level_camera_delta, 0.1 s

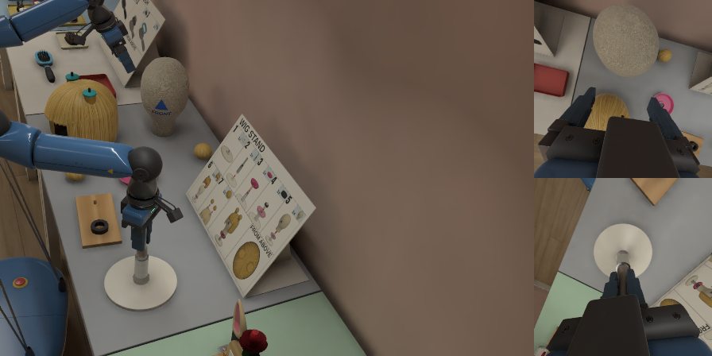R -152 933 934, -1 100 0, 32 0 95, 17. L -315 793 1550, 36 91 22, 50 0 -86, 94. Base. Camera 1826, 9 60 79, 99 -15 0

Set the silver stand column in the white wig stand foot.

R500504500500500500483 L500500500 B500500500
